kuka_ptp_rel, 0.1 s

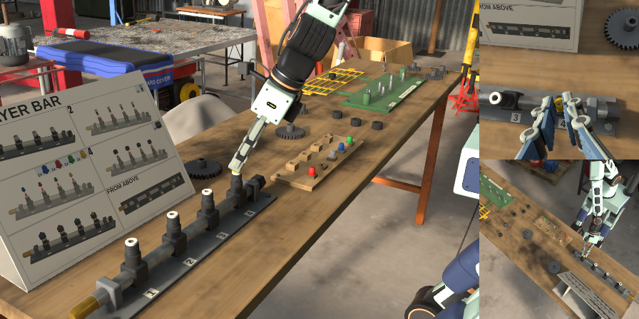R joints 13 36 38 128 -108 19 -81, 498 174 123, 43 16 -89, 34 -94 0, 12. Torso joints 380. Base. Camera 15 924 528, 49 -77 -41, -84 -54 1

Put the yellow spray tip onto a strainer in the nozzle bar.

PTP_REL {A1 0.09, A2 0.01, A3 0.07, A4 0.06, A5 -0.23, A6 0.03, A7 0.20}
GRIP(39.6)
